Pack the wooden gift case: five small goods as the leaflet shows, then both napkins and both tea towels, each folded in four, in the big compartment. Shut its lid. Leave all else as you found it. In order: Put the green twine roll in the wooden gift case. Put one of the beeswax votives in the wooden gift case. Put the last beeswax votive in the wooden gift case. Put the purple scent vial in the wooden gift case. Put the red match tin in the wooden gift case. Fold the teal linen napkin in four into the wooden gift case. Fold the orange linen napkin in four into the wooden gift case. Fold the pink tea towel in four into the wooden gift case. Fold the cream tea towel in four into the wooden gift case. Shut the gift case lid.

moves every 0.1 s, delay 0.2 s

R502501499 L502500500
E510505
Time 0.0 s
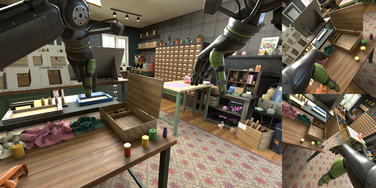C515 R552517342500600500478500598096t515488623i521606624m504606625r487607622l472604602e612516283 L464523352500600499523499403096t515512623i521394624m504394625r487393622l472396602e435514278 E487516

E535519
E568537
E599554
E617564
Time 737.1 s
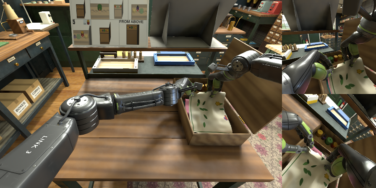C540 R591602373501599486497514599000t515531623i521546624m508546625r487547622l472549609e619537285 L567600372568571519491533406012t515466624i521439625m504440625r486436622l472436610e464568310 E500540

hold
hold
hold
hold
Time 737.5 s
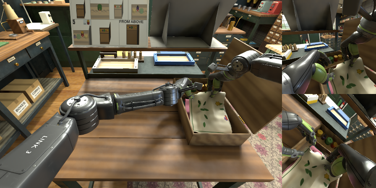C540 R591602373501599486497514599000t515531623i521546624m508546625r487547622l472549609e619537284 L567600372568571519491533406030t515476624i521431625m504430625r488430621l473429609e464568310 E500540

hold
hold
hold
hold
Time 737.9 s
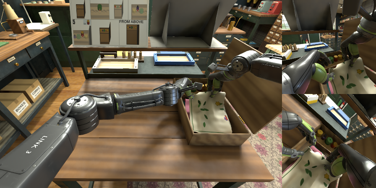C540 R591602373501599486497514599000t515531623i521546624m508546625r487547622l472549609e619537285 L567600372568571519491533406030t515476624i521431625m504430625r488430621l473428609e464568310 E500540

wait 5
R501502501499500500500 L498496498
R501504503498500500500 L494491497
R500506504497500500500 L490486497
R500508505496500500500 L487483496
R500509506496500500500 L485481493
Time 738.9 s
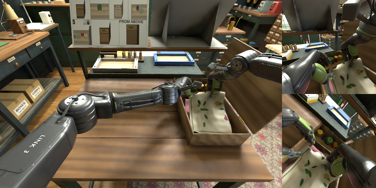C540 R591602374501599485497515599000t515531623i521546624m508546625r487547622l472549609e618537286 L566598372568571519491533406030t515476624i521431625m504430625r488430621l473428609e462567311 E500540

R500509506496500500500 L484483491e473484503
R500508505497500500500 L483486488499500501500e473485502
R500507504498500500500 L482490486498500502500e473486501
R501507504498500500500 L482492485499500502500
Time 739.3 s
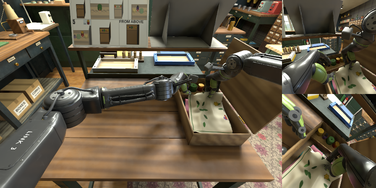C540 R591606377501598479497521598000t515531623i521546624m508546625r487547622l472549609e614539290 L559590369568571519491533406030t515476624i521431625m504430625r488430621l473428609e454562312 E500540

R501507504498500500500 L482494484499500502500
R501507503498500500500 L482493484499500502500
R500506503498500500500 L482494484498499502500
R500507504497500500500 L482494484498499502500
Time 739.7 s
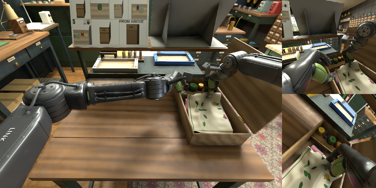C540 R590608379501597476497525597000t515531623i521546624m508546625r487547622l472549609e611541294 L551586363566573518491531406030t515476624i521431625m504430625r488430621l473428609e445558312 E500540

R501507504 L483494484499500502500
R501507503498500500500 L483494484499500503500
R502507503498500500500 L482494483e476487494
R501507504498500500500 L482493484499500502500
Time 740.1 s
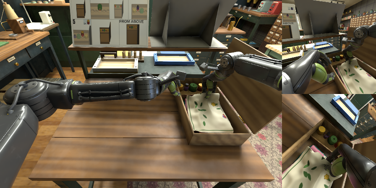C540 R590611381501596472497528596000t515531623i521546624m508546625r487547622l472549609e607544297 L542583357564575517491529405030t515476624i521431625m504430625r488430621l473428609e436556311 E500540

R500506504498500500500 L481494484498500502500
R500507504497500500500 L482494484498500502500
R501506504 L483494484499499502500
R501506502498500500500 L487495487499499502500
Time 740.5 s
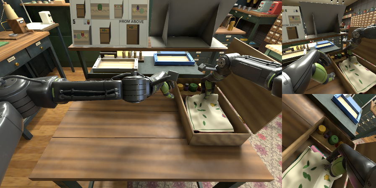C540 R590613382501595469497531595000t515531623i521546624m508546625r487547622l472549609e603547300 L534580350561577516491527404030t515476624i521431625m504430625r488430621l473428609e428551309 E500540

R501504501 L491497490
L496498495
L499500498
hold
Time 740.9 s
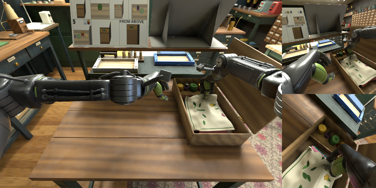C540 R590615384501594466497534594000t515531623i521546624m508546625r487547622l472549609e599549303 L527577345560579516491526404030t515476624i521431625m504430625r488430621l473428609e422549307 E500540

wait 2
Rt503527490l500501500
R502500498t502520494i499494497m497498498r500505500l499505500
R502500496t501507499i500509501m497509500r500509500l499511501
R501500496t500497501i500517502m498517500r500517500l500517500
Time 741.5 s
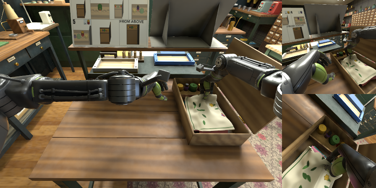C540 R590615384501594466497534594000t515531623i521546624m508546625r487547622l472549609e599549303 L527577344559579516491526404030t515476624i521431625m504430625r488430621l473428609e422549307 E500540

R501500497t500494501i499518500m499513500r500513500l500513500
R501500497t500492501i499514500m499512500r501508500l501506499
R501500497t500497500i500506500m499505500r501505500l501504500
R501500497t500499500i500501500
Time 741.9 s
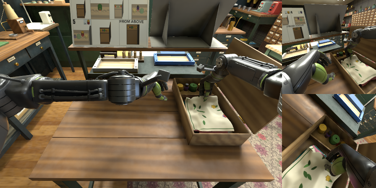C540 R590615383501594466497534594016t515531624i521561626m505561625r487562622l472565610e601549302 L527577344559579516491526404030t515476624i521431625m504430625r488430621l473428609e422549307 E500540

R501500497r500502500
hold
hold
hold
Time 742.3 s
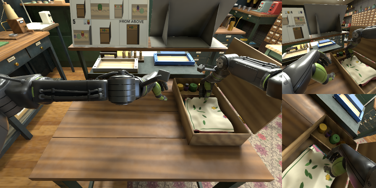C540 R590615382501594466497534594024t515527624i521567625m504566625r488567622l473568610e602548301 L527577344559579516491526404030t515476624i521431625m504430625r488430621l473428609e422549307 E500540

hold
hold
R500501500
hold
R500501499
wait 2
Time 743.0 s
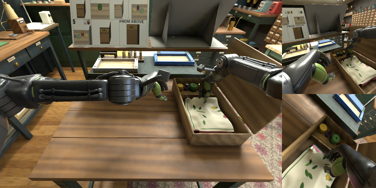C540 R590615382501594466497534594024t515527624i521567625m504566625r488567622l473568610e602548301 L527577344559579516491526404030t515476624i521431625m504430625r488430621l473428609e422549307 E500540

hold
R501496501502500500500
R501491503505500500500
R500485504509500500500
R500482504511500500500
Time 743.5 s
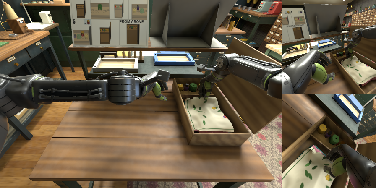C540 R590614382501595468497532595024t515527624i521567625m504566625r488567622l473568610e602548301 L527577344559579516491526404030t515476624i521431625m504430625r488430621l473428609e422549307 E500540

R498479500510500501500e511481489
R497479496508500501500
R496478494507500500500
R496479492506500500500
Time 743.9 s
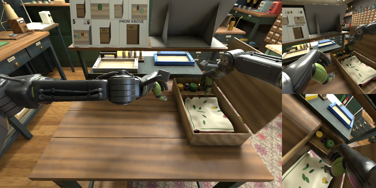C540 R589605384501598481497519598024t515527624i521567625m504566625r488567622l473568610e608542296 L527577344559579516491526404030t515476624i521431625m504430625r488430621l473428609e422549307 E500540

R496479492506500501500
R496479492506500501500
R496479492506500500500
R496481492506500500500e504485491
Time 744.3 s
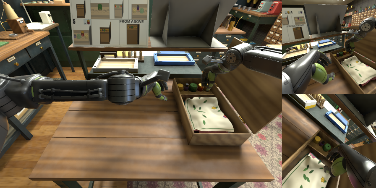C540 R587596382500600491497509600024t515527624i521567625m504566625r488567622l473568610e613536290 L527577344559579516491526404030t515476624i521431625m504430625r488430621l473428609e422549307 E500540

R497484493504500501500
R498489495503500501500
R500495497
hold
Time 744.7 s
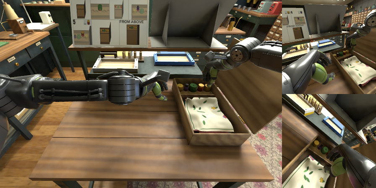C540 R585588379500600499497501600024t515527624i521567625m504566625r488567622l473568610e617532285 L527577344559579516491526404030t515476624i521431625m504430625r488430621l473428609e422549307 E500540

hold
hold
B497500500
B487500500
B472500500
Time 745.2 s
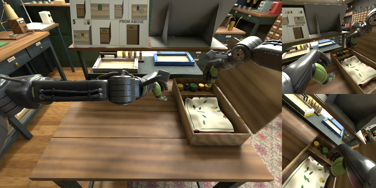C540 R585587379500600500497500600024t515527624i521567625m504566625r488567622l473568610e618531284 L527577344559579516491526404030t515476624i521431625m504430625r488430621l473428609e422549307 E500540

B458500499
B448499499
B442499500
B439499500
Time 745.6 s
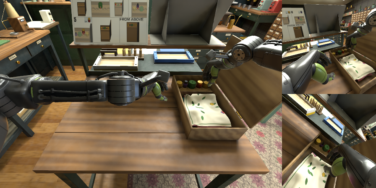C540 R584588378500600499497501600024t515527624i521567625m504566625r488567622l473568610e618531281 L526578343559579515491525404030t515476624i521431625m504430625r488430621l473428609e421549304 E500540

B442500499
B448500499
B457500499
B469499499
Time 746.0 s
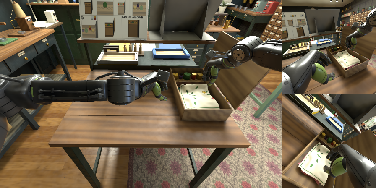C540 R585587379500600500497500600024t515527624i521567625m504566625r488567622l473568610e618531285 L526577344559579516491526404030t515476624i521431625m504430625r488430621l473428609e421549308 E500540

B483499500
hold
hold
hold
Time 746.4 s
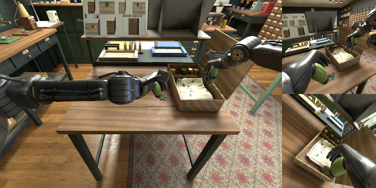C539 R585587380500600500497500600024t515527624i521567625m504566625r488567622l473568610e617532287 L527577345559579516491526404030t515476624i521431625m504430625r488430621l473428609e422549309 E500540

hold
hold
hold
hold
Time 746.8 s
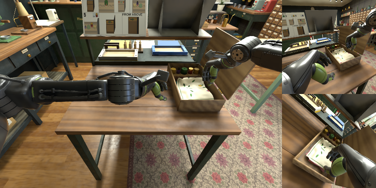C540 R584588379500600499497501600024t515527624i521567625m504566625r488567622l473568610e617531284 L526578344559579515491525404030t515476624i521431625m504430625r488430621l473428609e421549306 E500540

hold
hold
hold
E492498
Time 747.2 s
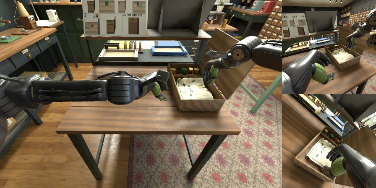C540 R584587379500600500497500600024t515527624i521567625m504566625r488567622l473568610e617531285 L526577345559579516491526404030t515476624i521431625m504430625r488430621l473428609e421549307 E500540

E468493
E437486
E412481
E405480
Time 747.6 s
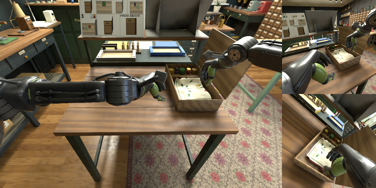C539 R579587382500600499494501600024t515527624i521567625m504566625r488567622l473568610e615532288 L522578345559579518495526403030t515476624i521431625m504430625r488430621l473428609e419549304 E498540

E421483
E451489
hold
hold
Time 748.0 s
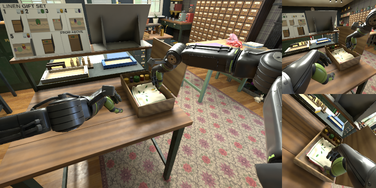C534 R519589398500600499458501591024t515527624i521567625m504566625r488567622l473568610e586533324 L479579343548579538530526408030t515476624i521431625m504430625r488430621l473428609e397551267 E477535

hold
hold
hold
hold
R505498498500502503500t500499500i500501500m500501500r500501500l500501500 L499501498
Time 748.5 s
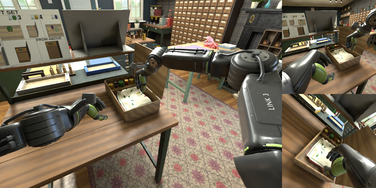C533 R505590398500600499451501587024t515527624i521567625m504566625r488567622l473568610e578534330 L470580340545579542537526411030t515476624i521431625m504430625r488430621l473428609e394552258 E472534

R509496497499505506500 L496502496
R513493496499508509500 L493502494501501501500
R516492495499510511500 L492503493501502502500
R518491494498512513500 L490504493
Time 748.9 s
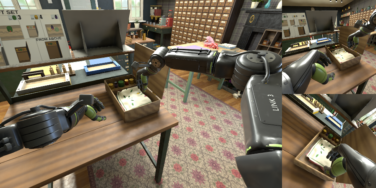C533 R507588397495600499455499589026t515527624i521567625m504567625r488568622l473569610e581534329 L468580339545579542537526411030t515476624i521431625m504430625r488430621l473428609e394552257 E472534

R519491494498512513500 L490504492500501501500
R518491495498511513500 L489504492500501501500
R517491495498511513500 L489504493501501502500
R517491494498511513500 L489504493501501502500
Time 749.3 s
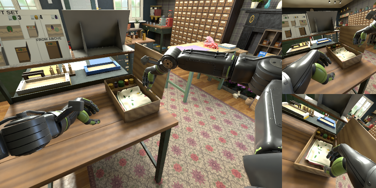C533 R513584395476597500472494596026t515526624i521568625m504567625r488568622l473569610e592536324 L463581336545579541535527410030t515476624i521431625m504430625r488430621l473428609e390553252 E472534

R518491494498511512500 L490504493e490497482
R518491494499511512500e518505487 L490504492500502501500
R517492494498511513500e517505487 L490504492500502502500
R517492494498511513500e515506488 L489503493501501502500
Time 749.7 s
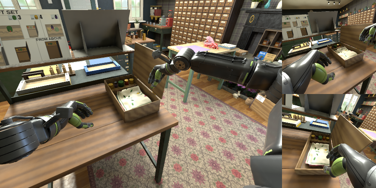C533 R519579393459591503490492599026t515526624i521568625m504567625r488568622l473569610e601539319 L458582333544580542533529410030t515476624i521431625m504430625r488430621l473428609e386553246 E472534

R517493494498512512500e515508487 L489505493501501501500
R517492495498512512500 L490505493501501501500
R517492497498511513500 L490505492500501502500
R516492499499511513500 L490505492500502502500
